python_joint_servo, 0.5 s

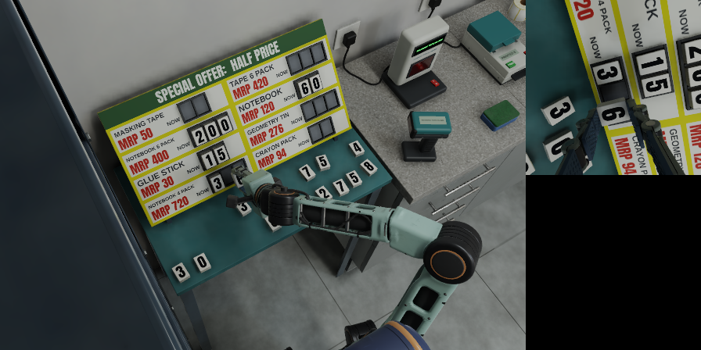R joints 65 28 100 121 -75 39 -23, 557 143 101, 70 12 -71, 69 14 71, 41. Torso joints 178. Base. Camera -84 331 1334, 45 -17 -87, -33 -94 2
arm.servo_j([1.132, 0.487, 1.751, 2.104, -1.302, 0.686, -0.407])
arm.gripper.move(0.041)
torso.move(0.178)
base.move(0.000, 0.000, 0.000)

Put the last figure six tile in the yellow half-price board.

arm.servo_j([1.070, 0.387, 1.637, 2.158, -1.504, 0.535, -0.151])
arm.gripper.move(0.032)
